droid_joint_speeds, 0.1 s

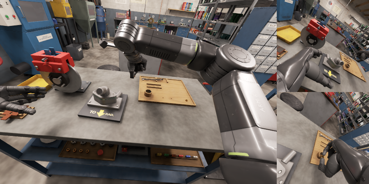R joints 128 35 -99 91 74 -103 88, 590 -236 174, -7 -7 -99, 75 -66 0, 2, tips 18 34 106, 19 58 108, 6 45 64, -10 42 58, -21 41 53. L joints 52 33 -5 114 76 -78 67, 533 135 183, -4 -93 -37, -100 1 9, 96, tips 15 12 123, 21 -106 124, 4 -106 125, -13 -107 122, -28 -104 102. Torso joints 149. Base. Head -26 28. Camera 187 -40 436, 68 -38 -62, -42 -90 9

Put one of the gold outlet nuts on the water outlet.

[-0.02, -0.42, 0.15, -0.31, 0.05, 0.20, -0.53, 0.99, 0.000, 0.000, 0.000, 0.000, 0.000, 0.000, 0.000, 0.000, 0.000, 0.000, 0.000, 0.000, 0.000, 0.000, 0.000, -0.02, 0.00, 0.00, 0.00, 0.00, 0.01, -0.01, 0.00, 0.000, 0.000, 0.000, 0.000, 0.000, 0.000, 0.000, 0.000, 0.000, 0.000, 0.000, 0.000, 0.000, 0.000, 0.000, 0.004, 0.000, 0.000, 0.00, 0.00, 0.00]
